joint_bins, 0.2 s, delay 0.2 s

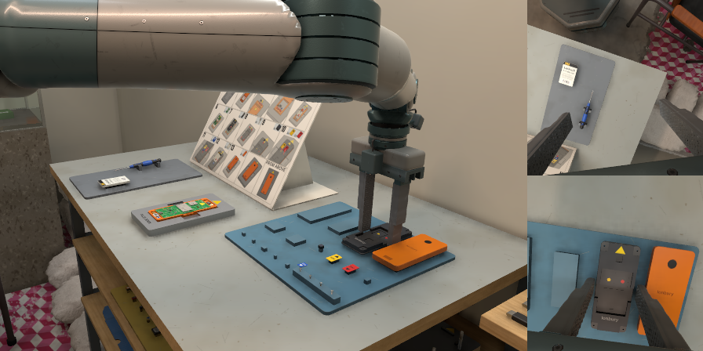R joints 91 69 -106 77 -86 75 -145, 588 -615 27, 0 0 -100, -45 -89 0, 61. L joints 110 34 -98 97 107 -91 62, 612 166 259, 0 0 -100, 0 100 0, 128. Torso joints 714. Base. Camera -183 -811 402, 82 47 -33, 50 -87 0

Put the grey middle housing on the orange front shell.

128 128 128 128 128 128 128 121 128 128 128 128 128 128 128 255 128 128 128 128
